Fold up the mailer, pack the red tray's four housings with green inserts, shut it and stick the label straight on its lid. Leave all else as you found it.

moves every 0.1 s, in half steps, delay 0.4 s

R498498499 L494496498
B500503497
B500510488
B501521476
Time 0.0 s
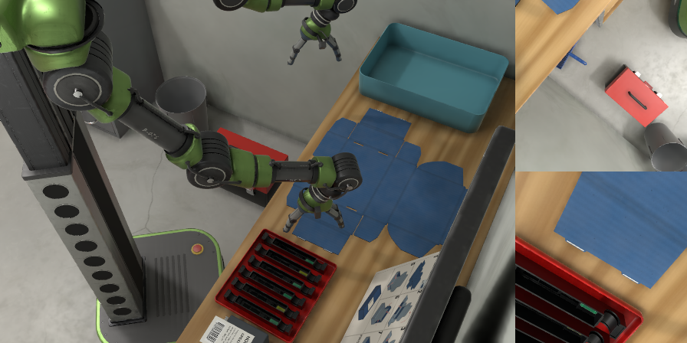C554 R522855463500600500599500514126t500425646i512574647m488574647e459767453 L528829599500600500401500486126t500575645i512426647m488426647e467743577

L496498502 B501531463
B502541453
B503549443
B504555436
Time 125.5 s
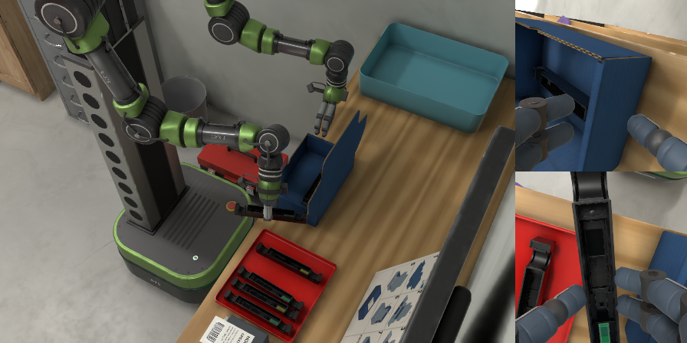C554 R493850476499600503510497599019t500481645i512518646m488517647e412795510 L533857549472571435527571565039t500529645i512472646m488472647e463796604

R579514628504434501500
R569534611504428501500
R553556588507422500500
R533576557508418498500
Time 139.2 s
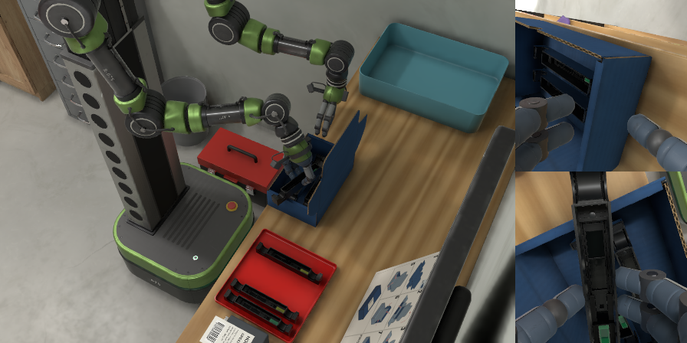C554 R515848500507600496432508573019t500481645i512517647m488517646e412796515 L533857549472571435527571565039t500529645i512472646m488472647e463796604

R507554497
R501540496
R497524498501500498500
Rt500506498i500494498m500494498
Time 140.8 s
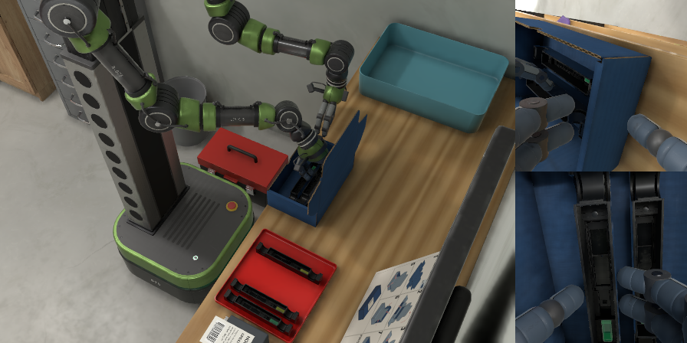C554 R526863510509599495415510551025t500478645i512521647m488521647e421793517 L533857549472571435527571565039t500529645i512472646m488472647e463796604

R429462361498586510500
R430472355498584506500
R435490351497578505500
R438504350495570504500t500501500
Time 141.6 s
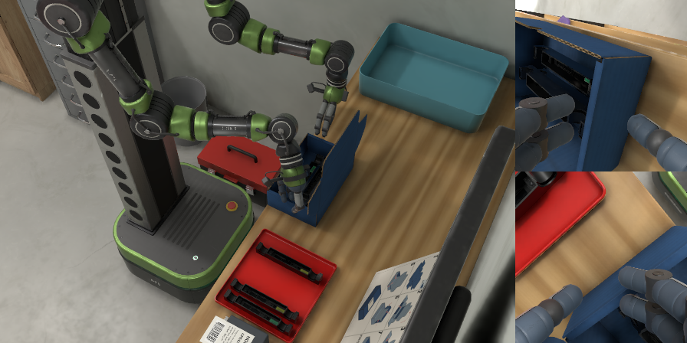C554 R506853477495599491464507593027t500477646i512521647m488521647e417794512 L533857549472571435527571565039t500529645i512472646m488472647e463796604

R449518345503560499500
R450516347502560497500
R448514347501560491500
R449512353501558488500
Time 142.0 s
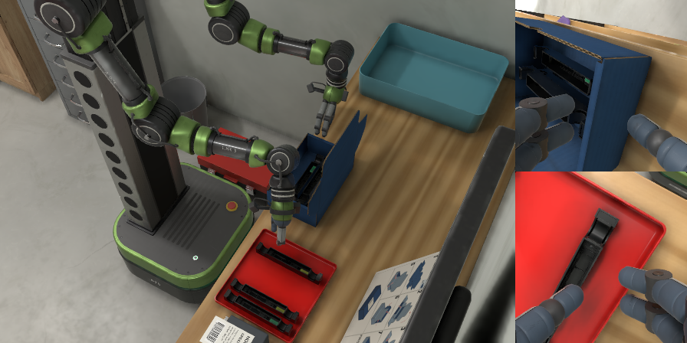C554 R497856454491599493499507600026t500478646i512521647m488521647e420792505 L533857549472571435527571565039t500529645i512472646m488472647e463796604

R452510369499550487500
R459508391499540487500
R469506418500528490500
R478504441498520492500
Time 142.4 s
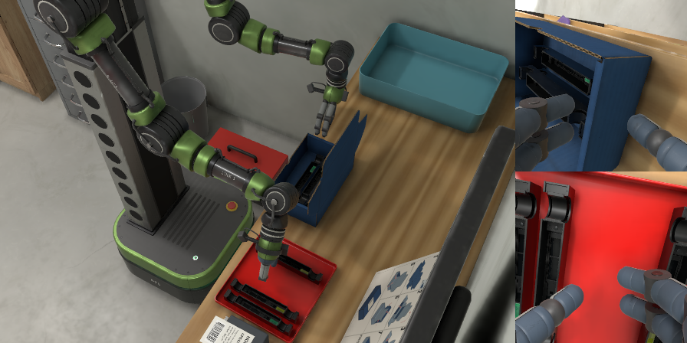C554 R489859430492600498531504595026t500478646i512521647m488521647e427788494 L533857549472571435527571565039t500529645i512472646m488472647e463796604

R485500465
hold
hold
hold
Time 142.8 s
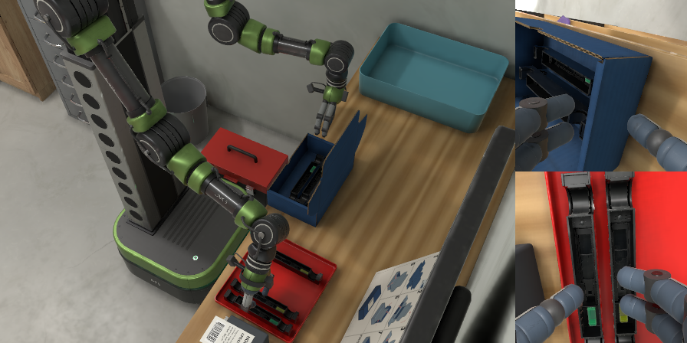C554 R483861413498600500551501586026t500478646i512521647m488521647e429783483 L533857549472571435527571565039t500529645i512472646m488472647e463796604

hold
hold
hold
hold
hold
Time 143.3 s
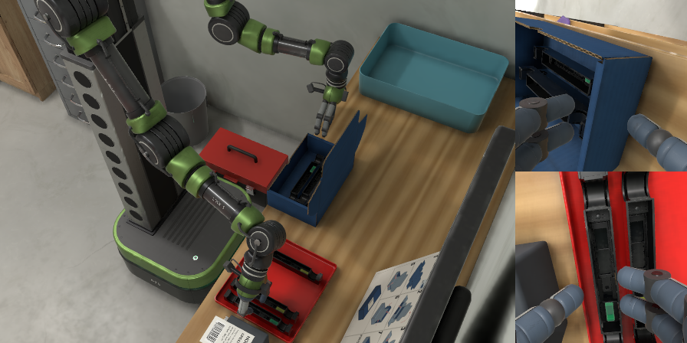C554 R482861409499600499554501584026t500478646i512521647m488521647e429781480 L533857549472571435527571565039t500529645i512472646m488472647e463796604

hold
R503520499497498501500
R507542497495494504500
R507550497
R504546498496496502500
R500536500
R498528503
R498518503
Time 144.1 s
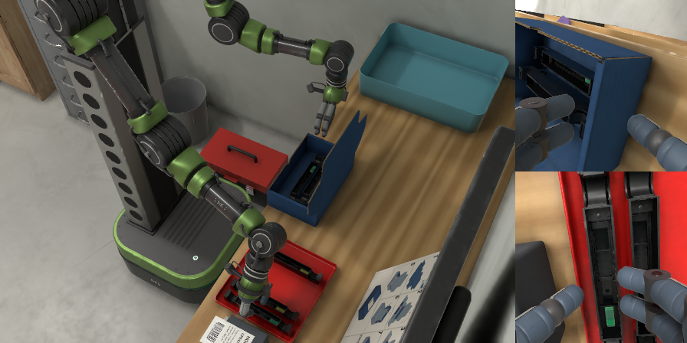C554 R482865409498600498553503585026t500478646i512521647m488521647e430780479 L533857549472571435527571565039t500529645i512472646m488472647e463796604

hold
hold
Rt500506500i500495500m500495500
hold
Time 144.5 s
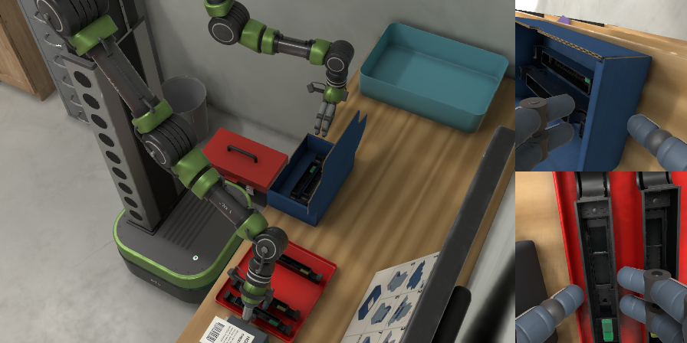C554 R483870408497600496552505585025t500478646i512520647m488521647e435777476 L533857549472571435527571565039t500529645i512472646m488472647e463796604

Rt500506500i500495500
Rt500503498i500498499m500499499
Rt500506497i500495498m500496498
Rt500510496i500492497m500493498
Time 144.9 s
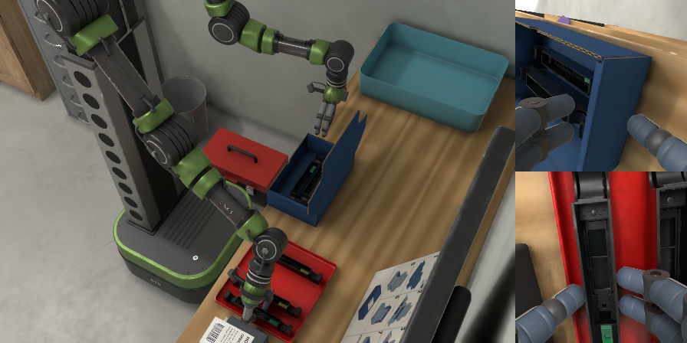C554 R483872409497600496552505585024t500479646i512520647m488520646e436776475 L533857549472571435527571565039t500529645i512472646m488472647e463796604

R497494501t500510496m500492498
R497486501
R497472501i500492497
R497452501
R496448502
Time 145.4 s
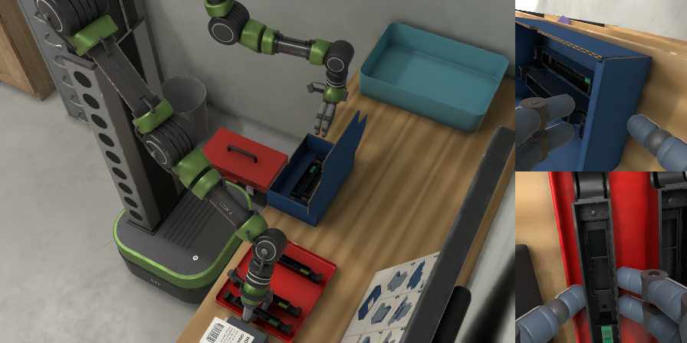C554 R483872409498600497552504585020t500482645i512518647m488519646e436775475 L533857549472571435527571565039t500529645i512472646m488472647e463796604

R498460503
hold
hold
R499496502
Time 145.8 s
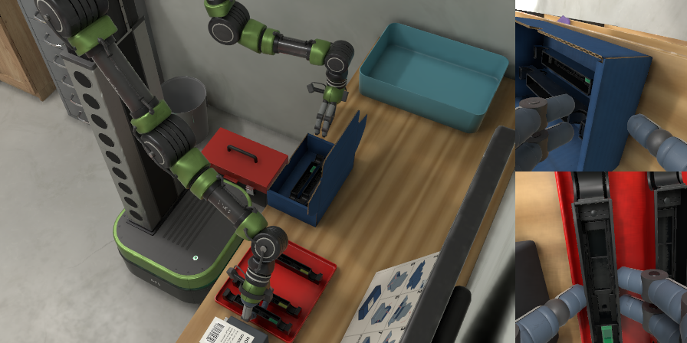C554 R483868408498600497552504585019t500482645i512519647m488519647e433778477 L533857549472571435527571565039t500529645i512472646m488472647e463796604

hold
hold
R504474544
R509454586500498500500
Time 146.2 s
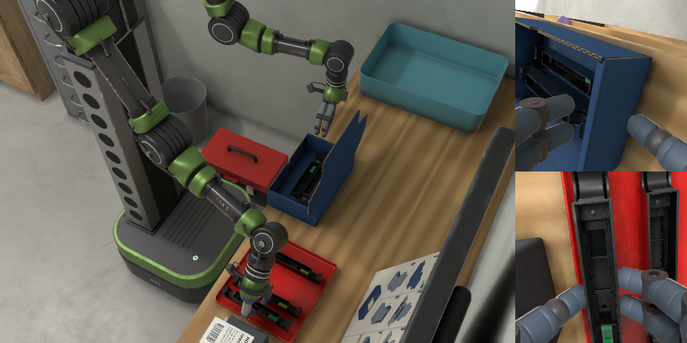C554 R483864409498600497552504585019t500482645i512519647m488519647e431780479 L533857549472571435527571565039t500529645i512472646m488472647e463796604

R513448628502488501500
R514456648502476501500
R516468657503466502500
R514472658504458501500
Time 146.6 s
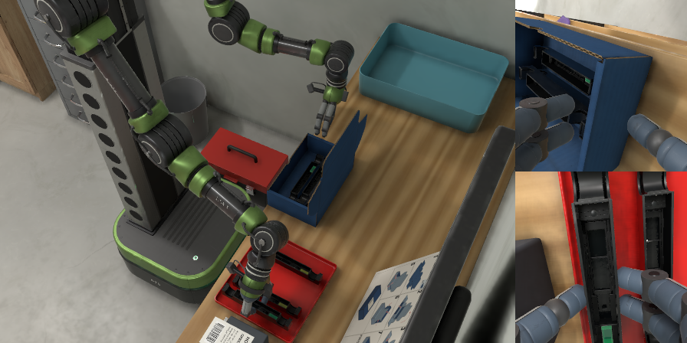C554 R483863411498600497552504585019t500482645i512519647m488519647e431781480 L533857548472571435527571565039t500529645i512472646m488472647e463796604

R513474657504450501500
R511474656504446501500
R514472656506440502500
R518468656506438502500
